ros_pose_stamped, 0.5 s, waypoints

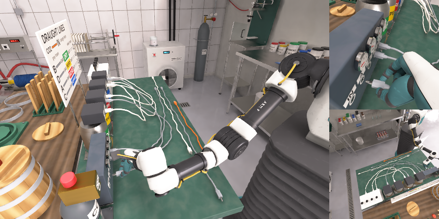R 603 -441 886, 45 -20 -87, -40 -92 1, 5, tips 14 32 124, 17 58 125, 7 45 62, -10 43 56, -22 42 51. Base. Camera 705 -18 1444, -49 -67 -56, -80 60 -1
pose: {position: {x: 0.6033, y: -0.4408, z: 0.8861}, orientation: {x: 0.946, y: -0.196, z: 0.251, w: 0.055}}
gripper: {position: 0.0047}
thumb: {thumb_x: 0.0144, thumb_y: 0.0322, thumb_z: 0.1237}
index: {index_x: 0.0165, index_y: 0.0585, index_z: 0.1252}
middle: {middle_x: 0.0069, middle_y: 0.0452, middle_z: 0.0624}
ring: {ring_x: -0.0099, ring_y: 0.0429, ring_z: 0.0555}
little: {little_x: -0.0220, little_y: 0.0415, little_z: 0.0506}
base: {forward: 0.0000, left: 0.0000, turn_left: 0.000}

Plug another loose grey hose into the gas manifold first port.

pose: {position: {x: 0.6241, y: -0.4462, z: 0.8881}, orientation: {x: 0.942, y: -0.214, z: 0.252, w: 0.056}}
gripper: {position: 0.0000}
thumb: {thumb_x: 0.0203, thumb_y: 0.0651, thumb_z: 0.1087}
index: {index_x: 0.0226, index_y: 0.0271, index_z: 0.1084}
middle: {middle_x: 0.0068, middle_y: 0.0452, middle_z: 0.0623}
ring: {ring_x: -0.0100, ring_y: 0.0431, ring_z: 0.0552}
little: {little_x: -0.0214, little_y: 0.0415, little_z: 0.0514}
